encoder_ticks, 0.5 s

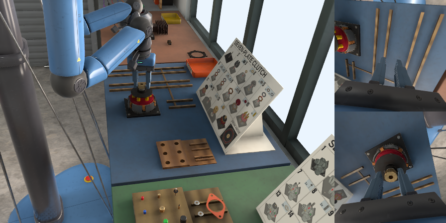R joints -34 -13 121 2 -104 -29, 311 -52 108, 4 6 -100, -90 44 -1, 37. L joints 7 -10 114 20 -110 -13, 355 176 97, -7 -34 -94, 19 92 -34, 24. Torso joints 765. Base. Camera 5 -1035 697, 32 76 -57, 93 -36 4
1663,1898,3426,2068,866,1714,37,2127,1937,3343,2277,802,1905,24,765,0,0,2048

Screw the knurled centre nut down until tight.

1648,1926,3402,2049,818,1373,37,2127,1937,3343,2277,802,1904,24,765,0,0,2048
